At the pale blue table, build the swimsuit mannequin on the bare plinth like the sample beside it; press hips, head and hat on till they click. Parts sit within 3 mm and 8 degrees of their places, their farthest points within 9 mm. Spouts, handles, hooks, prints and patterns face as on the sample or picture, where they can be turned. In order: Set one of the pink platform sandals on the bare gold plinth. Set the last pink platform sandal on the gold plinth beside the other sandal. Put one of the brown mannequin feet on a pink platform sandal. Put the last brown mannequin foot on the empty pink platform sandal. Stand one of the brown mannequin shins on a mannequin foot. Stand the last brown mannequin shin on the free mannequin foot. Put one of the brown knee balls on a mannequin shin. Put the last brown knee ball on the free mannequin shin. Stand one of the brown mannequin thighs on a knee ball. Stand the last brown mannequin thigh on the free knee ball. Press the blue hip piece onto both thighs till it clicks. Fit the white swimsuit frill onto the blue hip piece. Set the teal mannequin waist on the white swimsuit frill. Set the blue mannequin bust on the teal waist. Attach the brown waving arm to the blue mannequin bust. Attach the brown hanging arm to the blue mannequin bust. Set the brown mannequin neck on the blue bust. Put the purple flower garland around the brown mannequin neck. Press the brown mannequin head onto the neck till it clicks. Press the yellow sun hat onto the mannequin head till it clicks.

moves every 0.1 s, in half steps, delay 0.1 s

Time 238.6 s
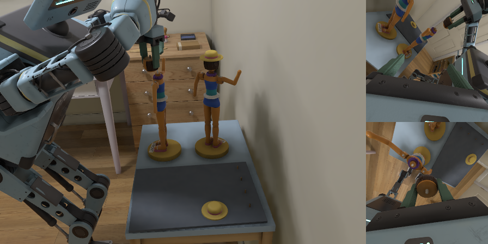C529 R472589509500600501567500425048e452556435 L463596581505544410428439467110e394586667

R518512560502510498500
R509522533
R504516512500502500500
hold
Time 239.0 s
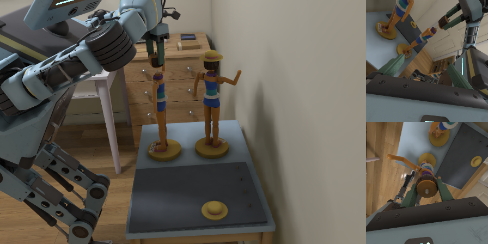C529 R475591520501600501562500422048e455555447 L463596581505544410428439467110e394586667

R500500500
hold
hold
R500504500500502498500
R500508500499502494500
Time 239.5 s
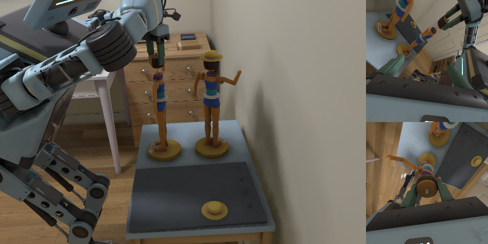C529 R475592520501600500562500421048e455555448 L463596581505544410428439467110e394586667

R500510500
R500510500
R500512500
R500512500
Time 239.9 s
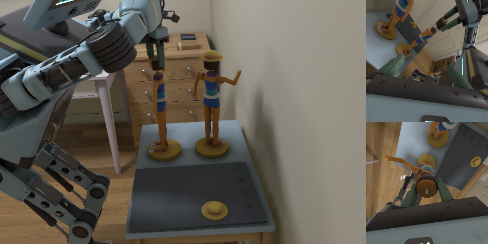C529 R475595520503600500561498421048e455556447 L463596581505544410428439467110e394586667

hold
R500502500
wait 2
R500506500
R500512500
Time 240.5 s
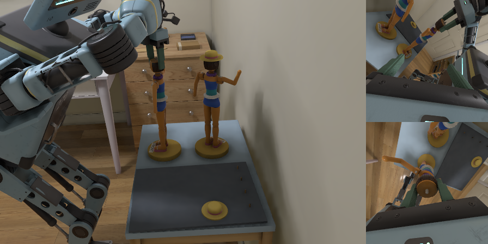C529 R475596520503600500561498421048e455557447 L463596581505544410428439467110e394586667

R500514500
R500518500500502500500
R502524500
R502528500
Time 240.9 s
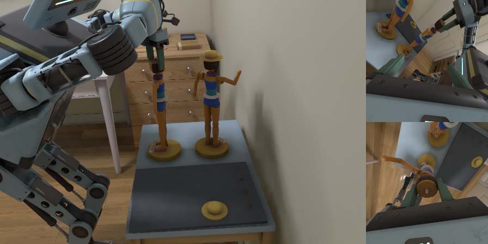C529 R475597520503600500561498421048e456557447 L462595581505544410428439467110e394586667

R502530500
hold
hold
hold
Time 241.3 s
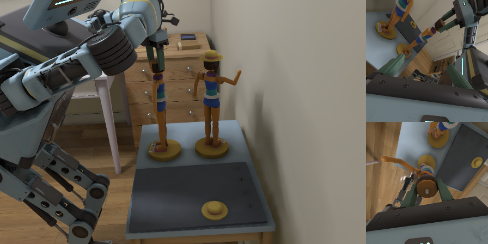C529 R475597520504600501561498421048e456558447 L462596581505544410428439467110e394586667

R500520500
R500512500
R500504500
R500498500
R500496500
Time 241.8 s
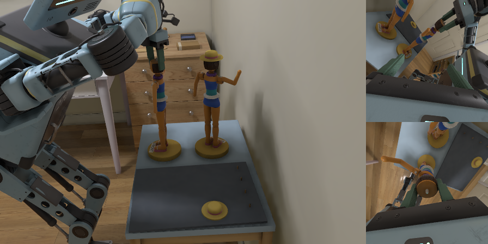C529 R475597520504600501561498421048e456558447 L463596581505544410428439467110e394586667

hold
hold
R500496500500500500510
R500496500500500500509
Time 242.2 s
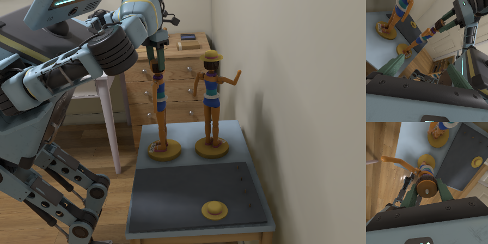C529 R475597520504600500561498421049e456558447 L463596581505544410428439467110e394586667

hold
hold
R500492500
R500476500e493480505
R500458500
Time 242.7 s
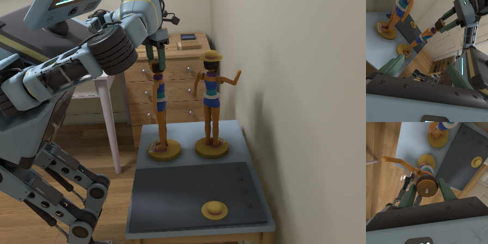C529 R475596520504600500561498421057e455557447 L463596581505544410428439467110e394586667

R500446500
R507448491
R520456471500498502500
R534480446500496502500
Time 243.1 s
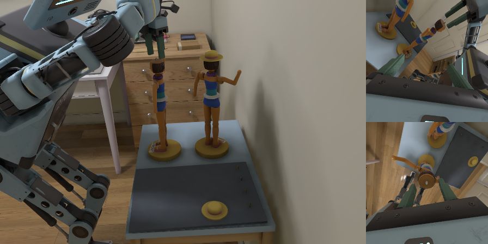C529 R475585520504600500561498421057e453552448 L463596581505544410428439467110e394586667

R547512428500494500500e491506447
R553538417500494500500e490510437
R553542415500494502500e492520438
R553544413500494502500e495530442
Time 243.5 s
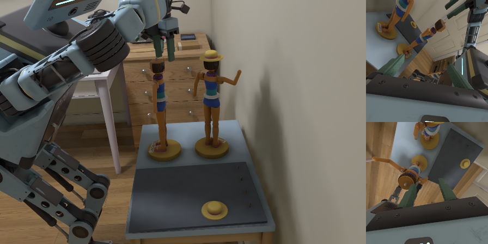C529 R483585508503600501564499423057e452553438 L463596581505544410428439467110e394586667

R551544413500494500500
R549544413498494500500
R549544411498494500500
R547544412500494500500
